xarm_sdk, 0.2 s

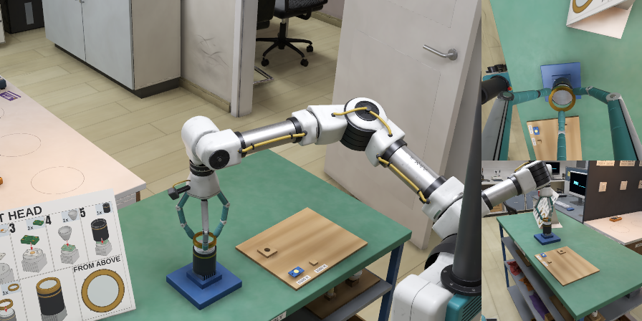R 625 75 151, 1 -5 -100, 79 -62 4, 51, tips 0 -31 198, 27 17 199, -29 17 199. Base. Camera -358 993 1170, 59 -62 -51, -71 -71 4
arm.set_servo_cartesian([624.9, 75.1, 150.7, 177.9, 2.2, 51.8])
arm.set_gripper_position(249)
arm.move_thumb(0.0, -30.6, 198.1)
arm.move_index(27.1, 16.8, 198.8)
arm.move_middle(-29.2, 16.6, 198.9)
base.move(0.0, 0.0, 0.0)

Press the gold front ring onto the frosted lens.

arm.set_servo_cartesian([624.8, 75.2, 145.7, 177.9, 1.9, 51.8])
arm.set_gripper_position(176)
arm.move_thumb(0.0, -0.3, 189.0)
arm.move_index(-12.3, -7.6, 181.8)
arm.move_middle(11.6, -9.4, 180.9)
